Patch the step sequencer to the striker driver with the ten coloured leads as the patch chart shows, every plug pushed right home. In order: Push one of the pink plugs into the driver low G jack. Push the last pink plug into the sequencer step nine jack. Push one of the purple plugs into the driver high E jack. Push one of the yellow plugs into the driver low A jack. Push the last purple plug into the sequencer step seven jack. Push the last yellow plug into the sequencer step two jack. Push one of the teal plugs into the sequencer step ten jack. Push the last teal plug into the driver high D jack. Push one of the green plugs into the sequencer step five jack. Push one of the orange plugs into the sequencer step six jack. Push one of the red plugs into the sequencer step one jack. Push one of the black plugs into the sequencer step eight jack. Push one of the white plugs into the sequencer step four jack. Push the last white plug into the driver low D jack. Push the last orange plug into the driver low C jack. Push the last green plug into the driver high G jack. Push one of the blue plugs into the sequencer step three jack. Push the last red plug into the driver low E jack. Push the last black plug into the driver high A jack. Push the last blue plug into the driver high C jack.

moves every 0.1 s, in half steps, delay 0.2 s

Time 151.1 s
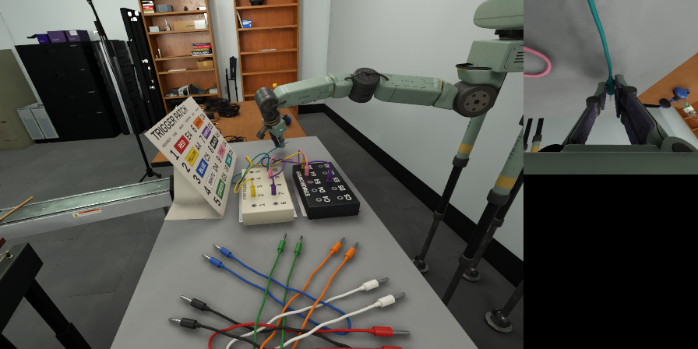C530 R515600497522585548439473575013e591544484

R500484500
R500466500498500501500
R501440497496500506500
R505426496494502511500
R507420491487506520500
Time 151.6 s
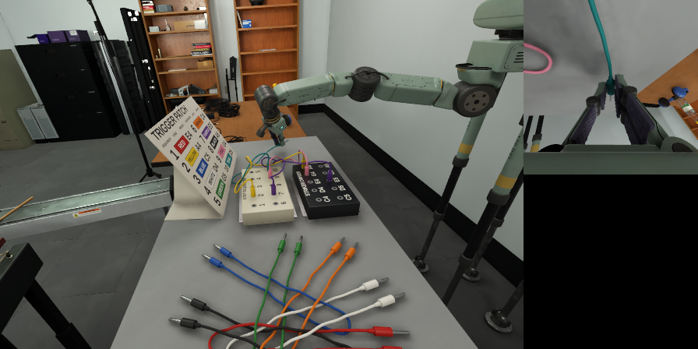C530 R515597497522585548439473575013e591542483

R509428485482508529500
R513436480480508532500
R518442469479506532500
R523444456479506532500e552456574
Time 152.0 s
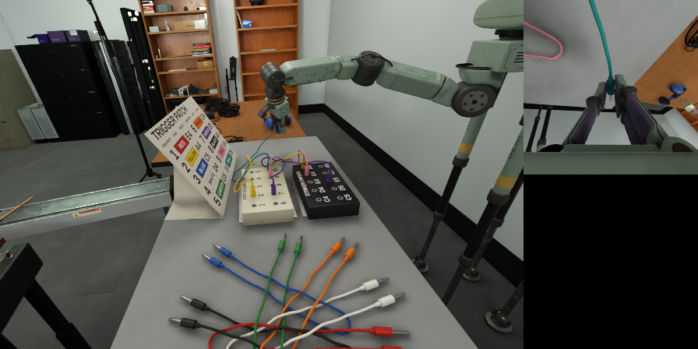C530 R516582495510591541445471579013e597529494

R528446446477508535500e548478576
R531450432477508533500e537504569
R532452420477508533500e530512557
R537458410479508532500e519518542
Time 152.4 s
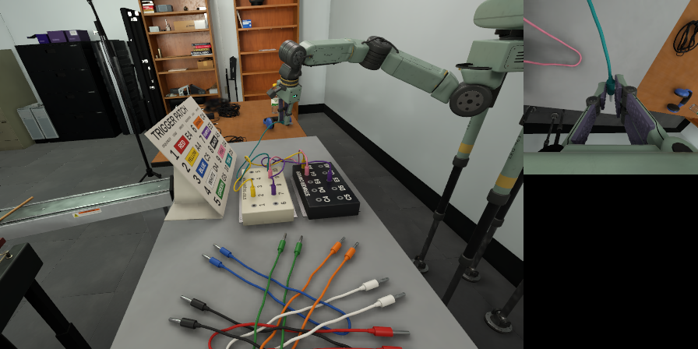C530 R521570486489595529456470585013e608519509

R540464402480506532500e513518532
R542470397480506532500e508510519
R543476394480506532500e499514507
R543484392482506529500e486526497
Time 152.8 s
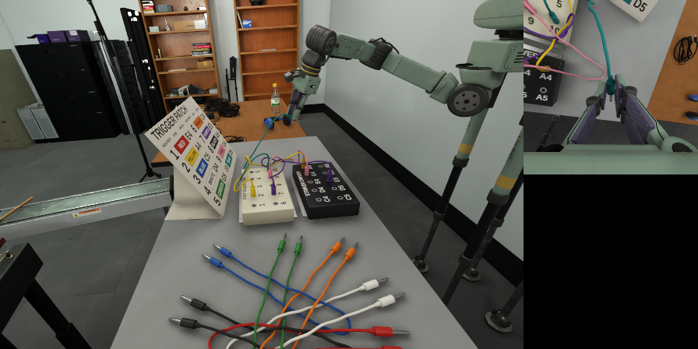C530 R529561465465592515469473591013e613522519

R543488392482506529500e482518488
R543494392482506529500e483504479
R544500391482506529500
R544508390482504529500
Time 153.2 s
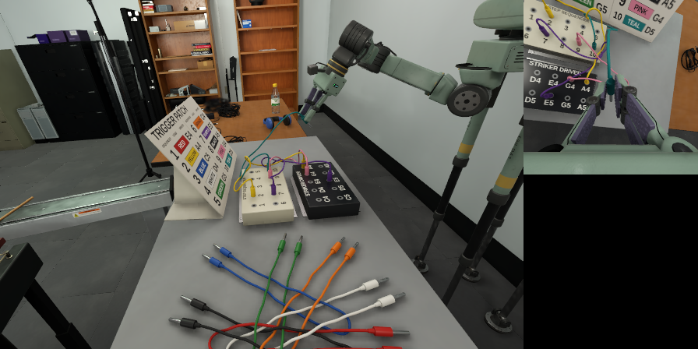C530 R536557446448585507478478595013e611525519

R541514393480506532500
R541524399481506534500
R539534409479506534500
R533546422479506534500
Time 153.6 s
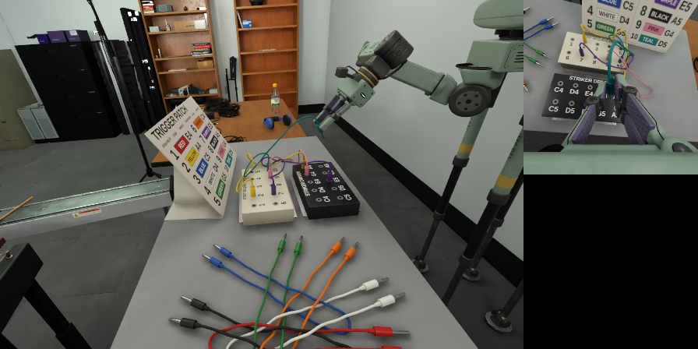C530 R544559424431572500486486598013e607524511

R527556433480506532500
R521566451486504523500
R513566469491502515500
R507554486
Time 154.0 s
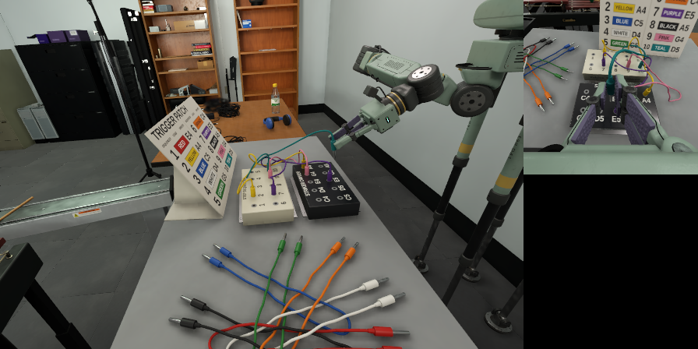C530 R551567407415553495492496600013e600527500

R503536497
R500520500
hold
R500502500
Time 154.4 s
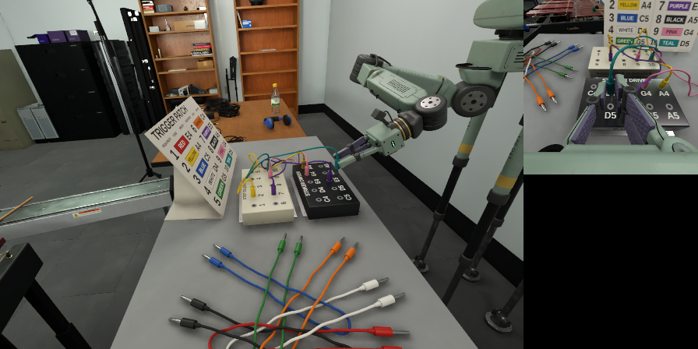C530 R552579403412547494493500600013e596533494

hold
hold
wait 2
R500510500496502512500
R500518500493504520500
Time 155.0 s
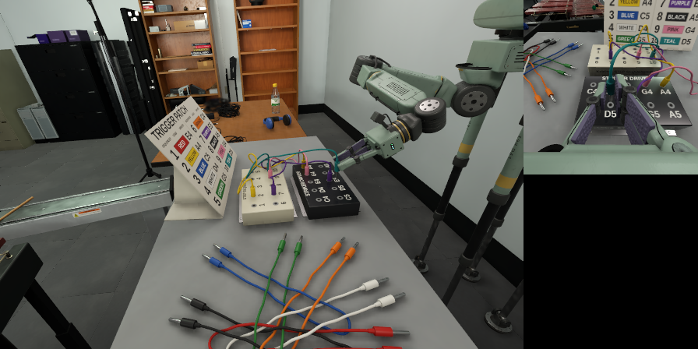C530 R552580403412547494493500600013e595533494

R502522499493502516500
R500520500
R500522500501500502500
R500526500
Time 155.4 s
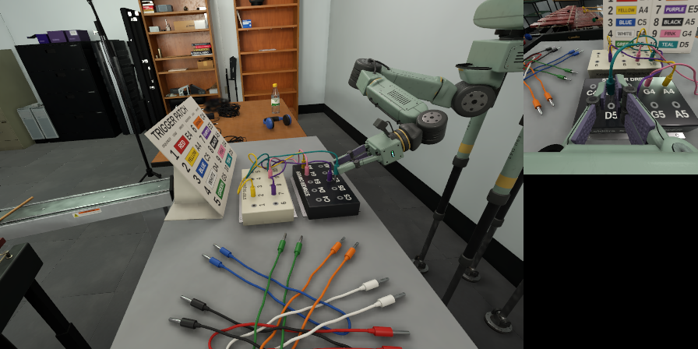C530 R552583403408538494495503600013e594537492

R500528500
R501526502499500498500
R501518502500500489500
R500508500501500482500
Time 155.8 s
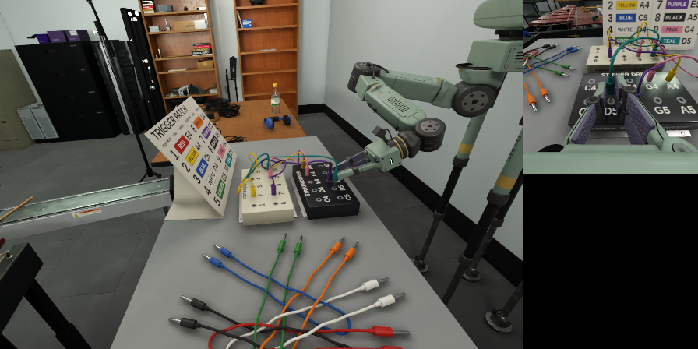C530 R552588403408538494495502600013e593539491

R502504499503500475500
R502504499503500475500
R502504499502498473500
R500506500503498471500e505492513
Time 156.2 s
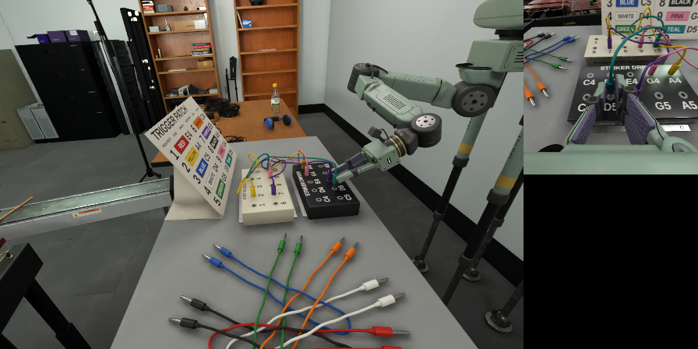C530 R552590403413549495495502600013e594540493

R503506501503500471500
R501502502503500471500
R500500500501500471500
R500500500501500471500
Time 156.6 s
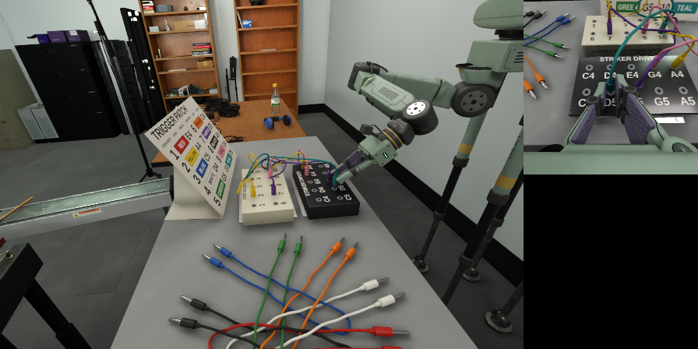C530 R552590403426567495495502600013e594539495

R500502500503500471500
R500504500502500473500
R502512499502500484500
R502522499501500493500
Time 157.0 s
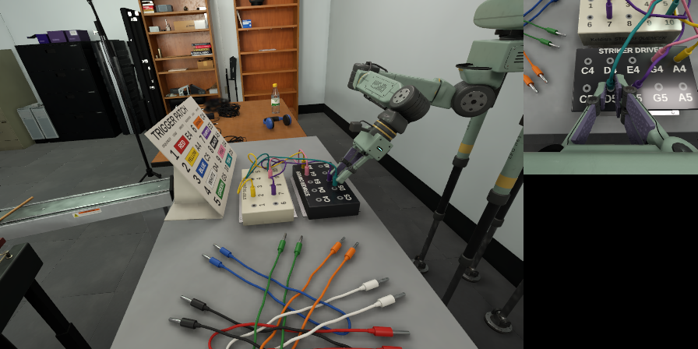C530 R552590403441580496496502600013e594539495

R503530501
R501534502
R501534502
R501526502
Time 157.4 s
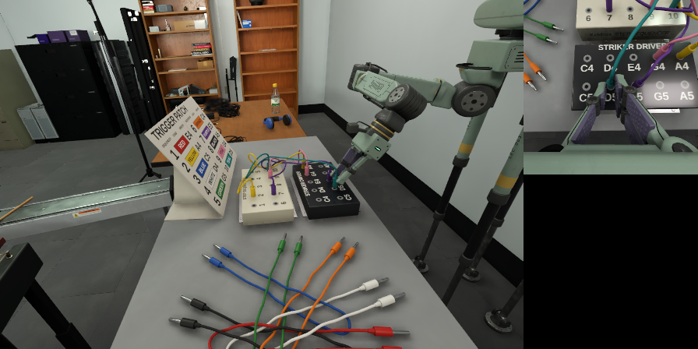C530 R552591403442581496496502600013e594540495

hold
R501522502
hold
hold
R501510502501500497500
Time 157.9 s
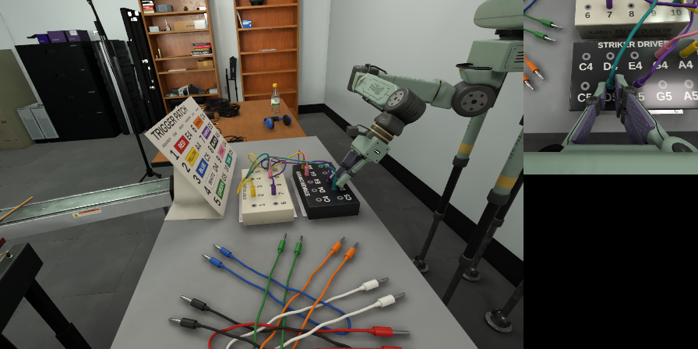C530 R552593403441581496496502600013e594541495

R501502502500500500510
R501498502500500500508
hold
hold
R500498500
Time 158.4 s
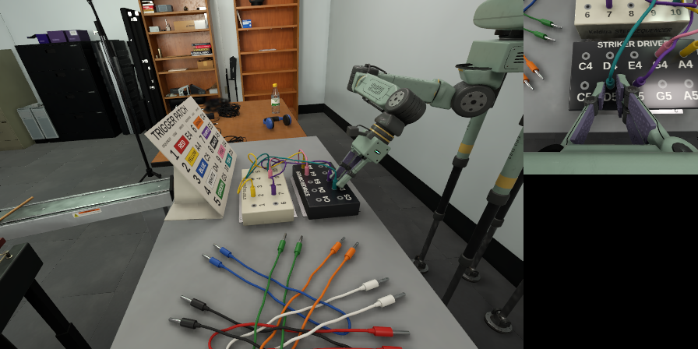C530 R552593403441581496496502600020e594541496

R509486501
R520470501
R533454502
R540446503
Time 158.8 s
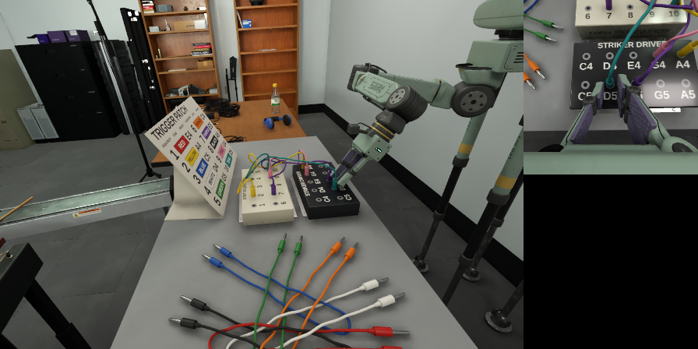C530 R554590403441581496496502600021e595539496

R538446504
R530452505
R527446504
R527434502500500500525
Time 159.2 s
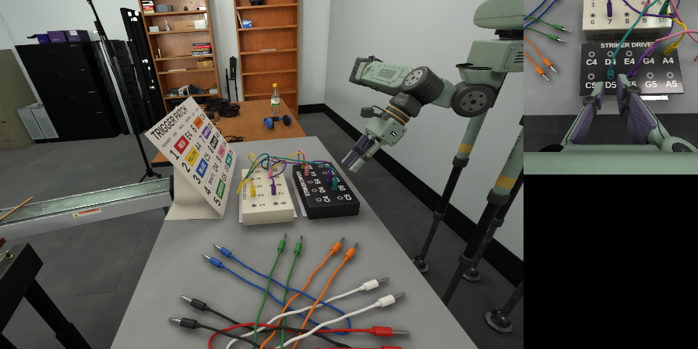C530 R561580403441581495495502600021e596535496

R515434500
R500448500
R496470500
hold
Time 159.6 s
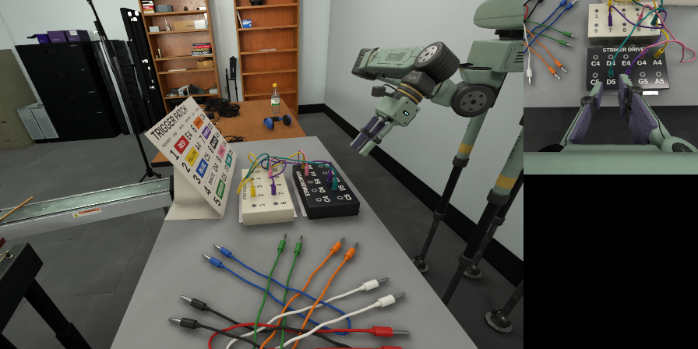C530 R565566404441581495495502600033e598527496

hold
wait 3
B500501500
B500505500
B500511500
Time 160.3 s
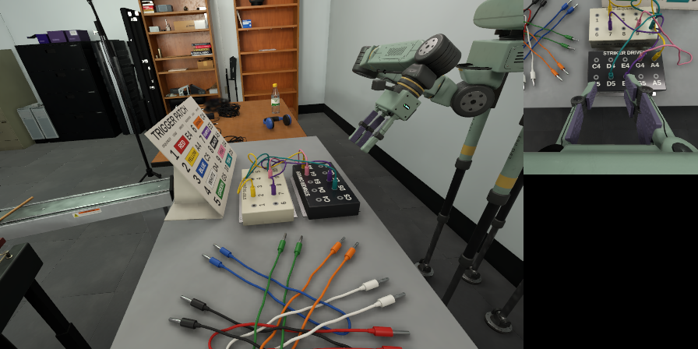C530 R565565404441581496495502600046e598527496

B499517500
R499500498 B499522500
B499527500
B499531500
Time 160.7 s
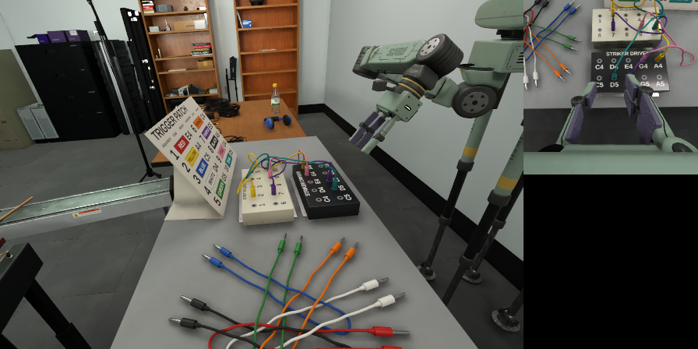C530 R564565400441581495495502600046e598527492

B498536500
B498539500
R500500500 B498542500
B499543500
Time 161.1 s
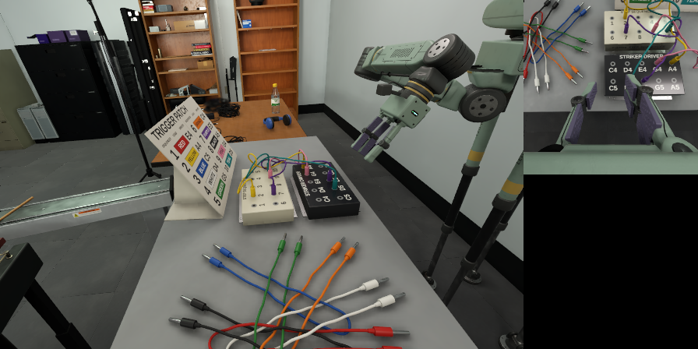C530 R561565386441581495495502600046e595527476

B499544499
B498545499
B498545500
B498542500
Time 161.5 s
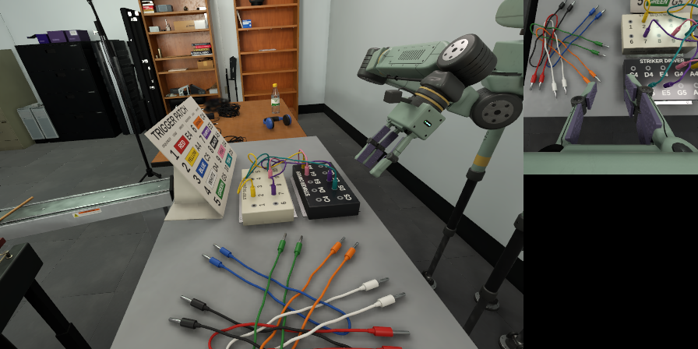C530 R558565369441581496496502600046e591527458

B498542500
B498539500
B499534500
B499530500
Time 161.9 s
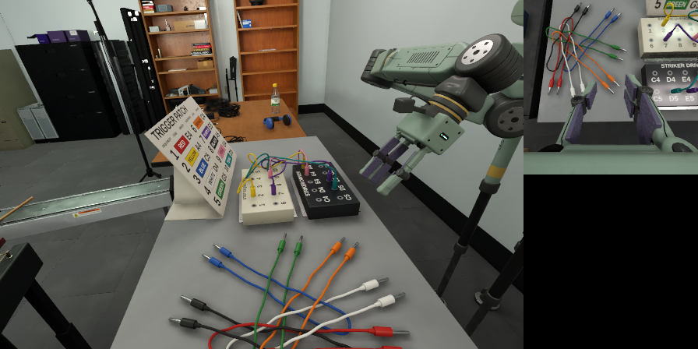C530 R554565351441581496496502600046e588527441

B499526500
B499521500
B500515500
B500510500
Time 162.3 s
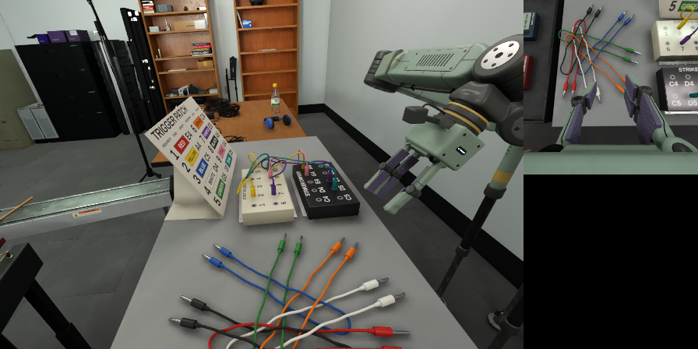C530 R552565339441581496496502600046e586527431

hold
hold
hold
hold
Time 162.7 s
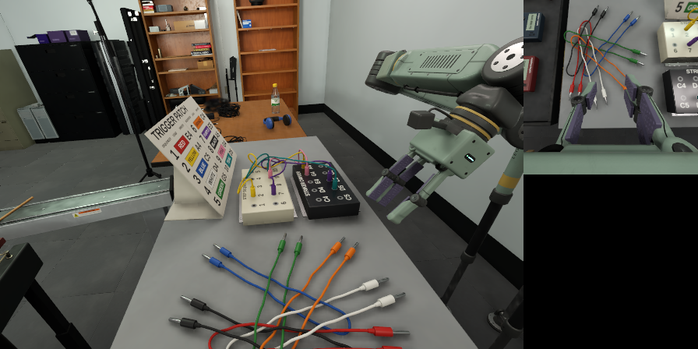C530 R551565336441581496496502600046e585527428

hold
R498488501509492494472
R493478503518482486500
R479474506528472478500
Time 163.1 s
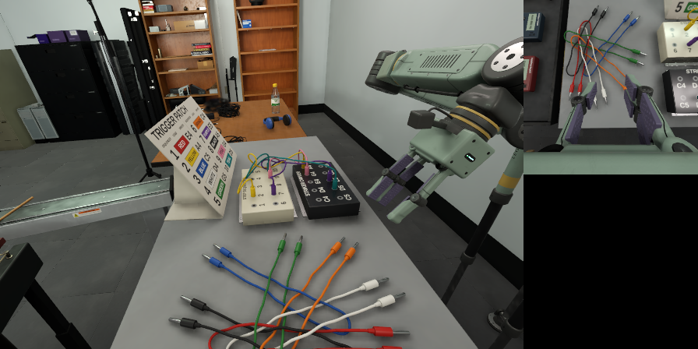C530 R551565336441581496495502600046e585527428

R465482510534466473500
R448490517537462470500
R436502524537462470500
R422514532539462469500
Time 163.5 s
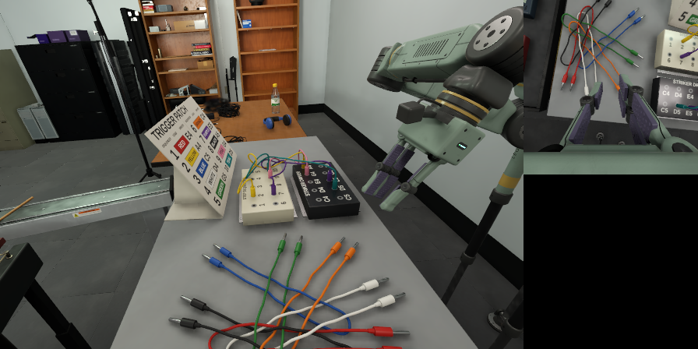C530 R546560338456590503474484595019e585524423

R412526533539460469500
R407540536540460471500
R408552535538462472500
R415564535538462472500
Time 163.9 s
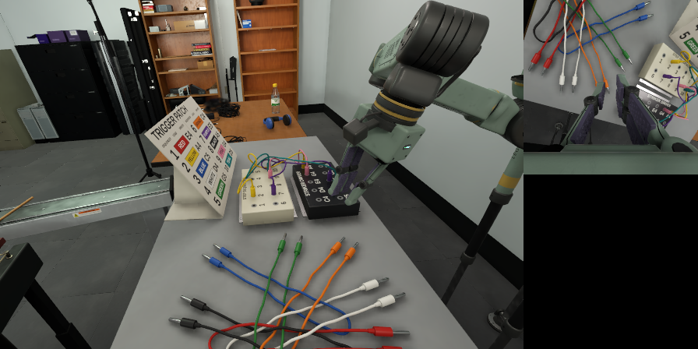C530 R530564344475595518444471578018e582526412

R421574530540460471500
R437582521541460473500e497538406
R452588515539462473500e498548406
R469586508529470482500e499548434
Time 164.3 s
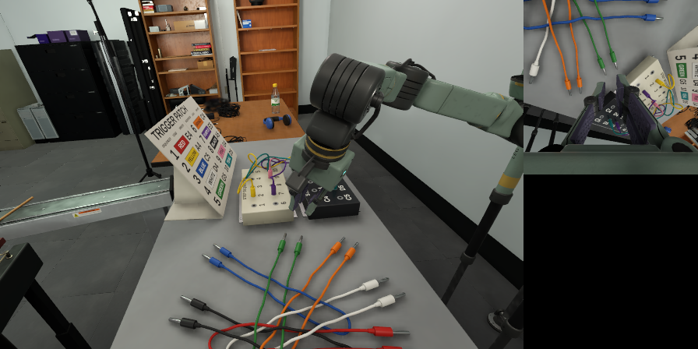C530 R514577351489592538420470551018e579533393

R483578505518482491500
R492558501
R497536499
R499518498500498500500
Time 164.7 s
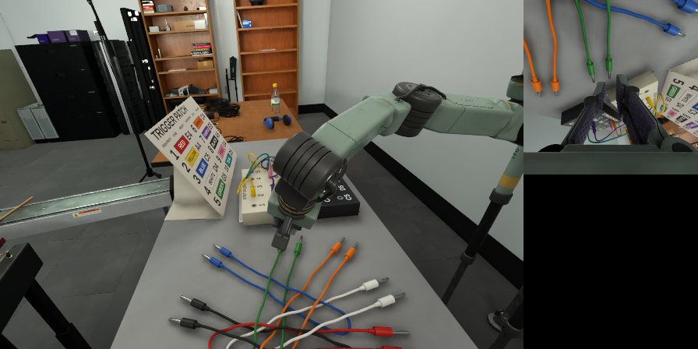C530 R508592353493585551409474532018e578540384

R500508500
R500504500
hold
hold
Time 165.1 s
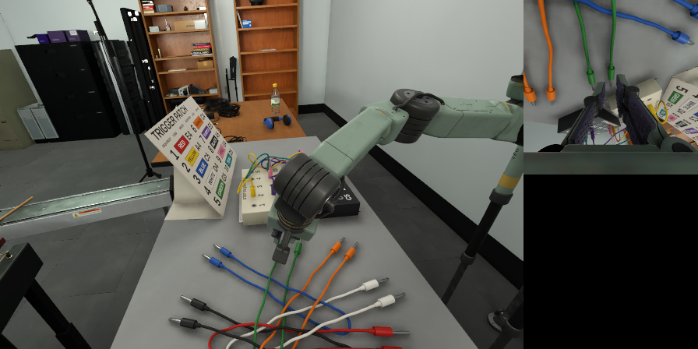C530 R508597353493585552408474530018e578543384

hold
hold
R496514502
R491528504
R489534505
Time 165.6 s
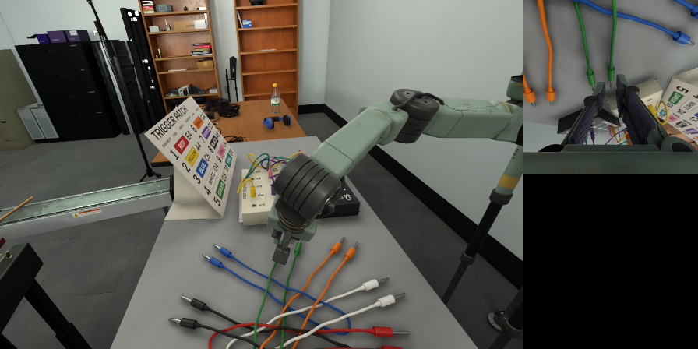C530 R508598353492585552408473530018e578543384

R491528504
R494522502
R496518502
R498512501
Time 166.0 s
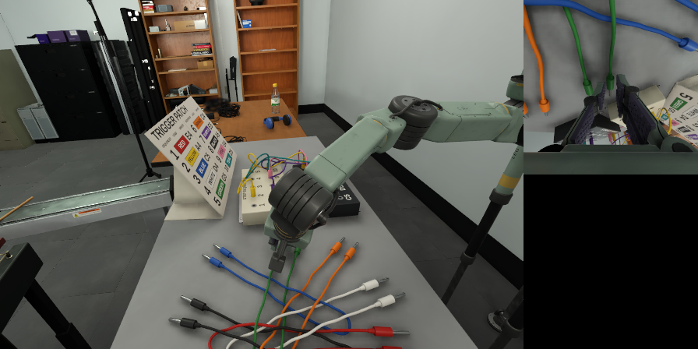C530 R506604354493585552408474530018e577547383

R498506501
hold
hold
hold
R500502500501500502482
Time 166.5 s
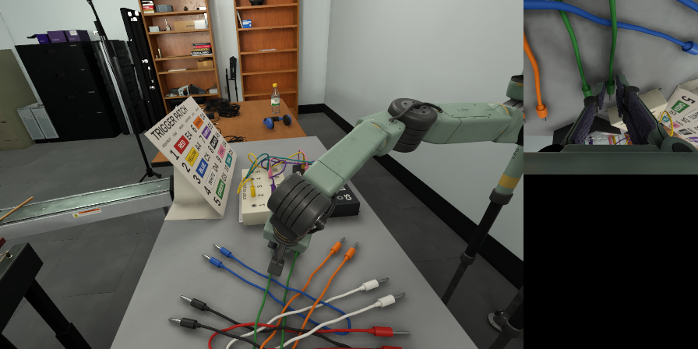C530 R505606354493585552408474530018e577548382

hold
hold
R498502501
hold
hold
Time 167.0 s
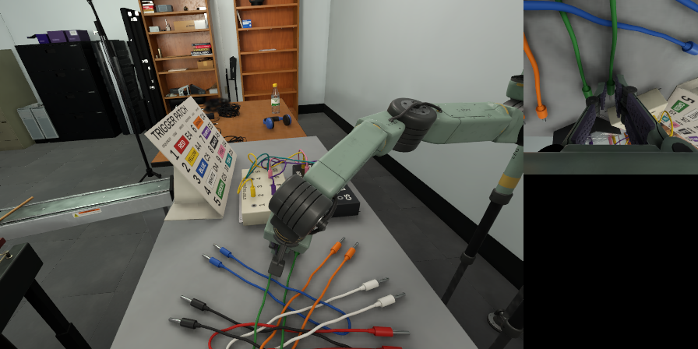C530 R505606354492585552409473530014e577547383

hold
hold
R500486500
R500468500498500501500
R499442503495502504500
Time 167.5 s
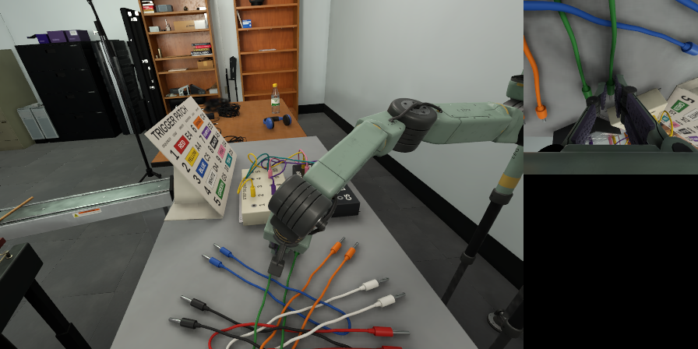C530 R505606354492585552409473530013e577548383

R500426506490506508500
R500424511484510513500
R500434515478514520500
R498442522475516523500
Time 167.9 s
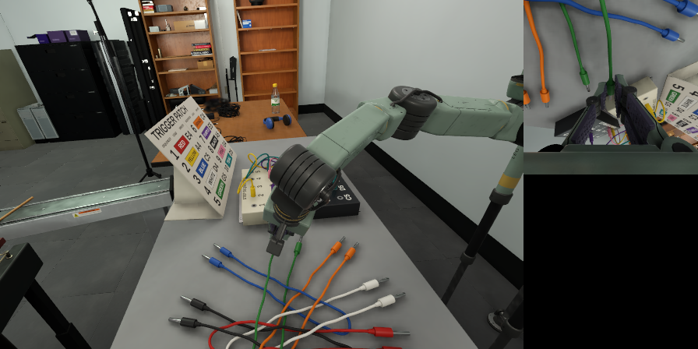C530 R505594355489587549411470534013e577542386

R498444527473516524500
R496446532473516524500
R492448538473516524500
R491452547474516521500
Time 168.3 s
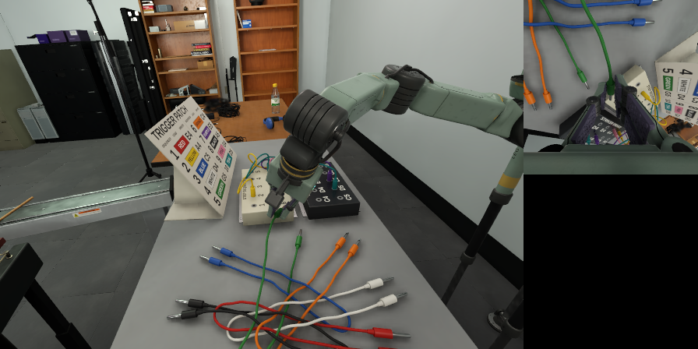C530 R505582360478591535421463549013e579532403

R489452554475516523500
R487452564473516524500
R485456569473516524500
R481460577473516524500
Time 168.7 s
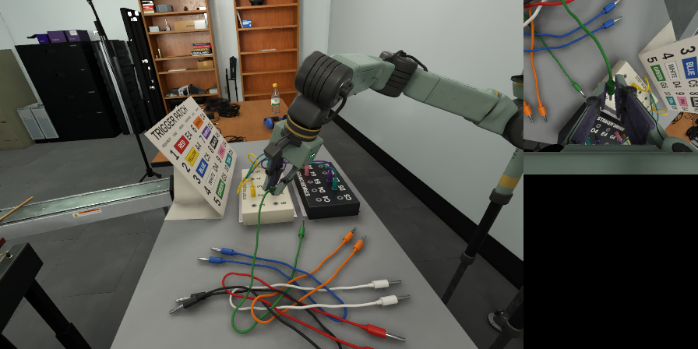C530 R503570371464591520436460565013e585525426

R481466581473516524500
R480470588474516526500
R481474592474516526500e549522595
R479478593473516524500
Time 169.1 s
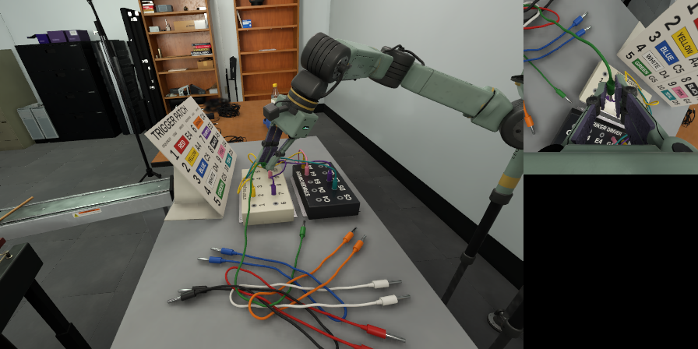C530 R500563388449586508451464579013e594525445

R477486593473516524500
R477492591474516526500
R478498591474516526500
R481504586474516526500
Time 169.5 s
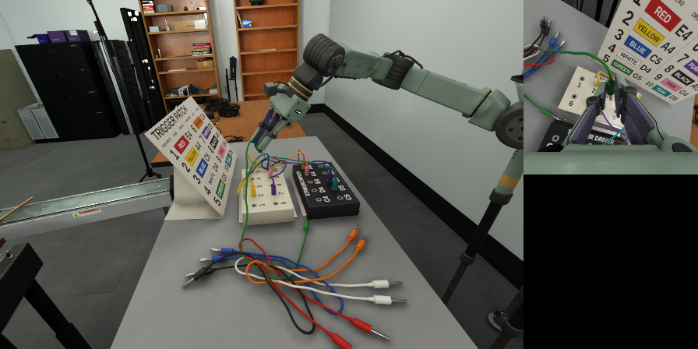C530 R496560404437578501464471589013e602530458

R481512581473516524500
R484522571474516526500
R485528564476516525500
R488538555476516525500
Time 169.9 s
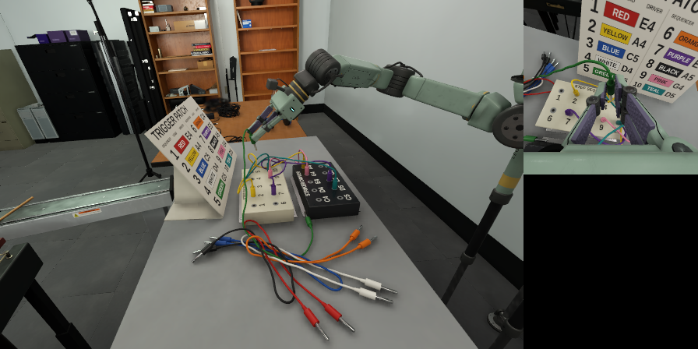C530 R493561422424565495479483596013e612539471

R490550549475516523500
R493562535480512519500
R494562522489506511500
R497550510495504504500
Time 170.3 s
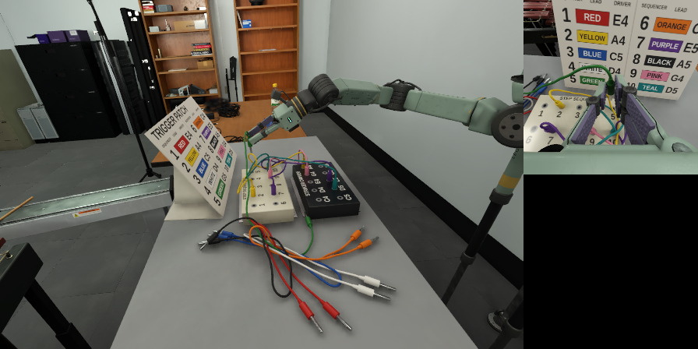C530 R491570433414550494492497600013e621555478

R500536504
R500520500
hold
R500502500
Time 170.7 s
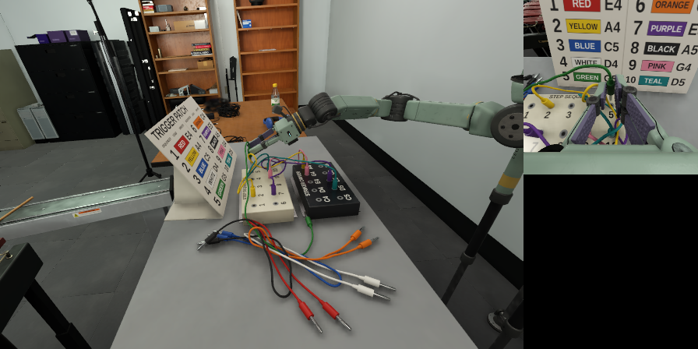C530 R490579434412547495494500600013e623565479

hold
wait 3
R500512500499500503500
R501522502497500503500
R501530502
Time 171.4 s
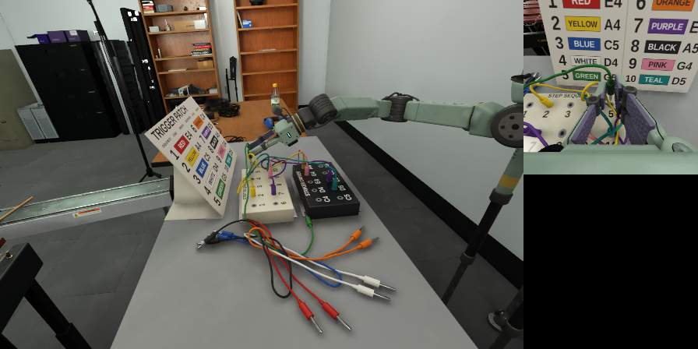C530 R490580434412547495494500600013e623566479

R500528500
R500530500
R498528501499500498500
R499522503501500487500
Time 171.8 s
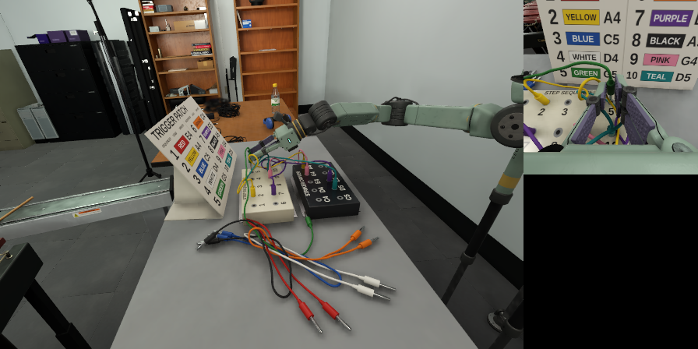C530 R490585434411546494494501600013e624572479

R499516503503500475500
R501508502504502466500
R501510502504502462500
R498510501505500459500
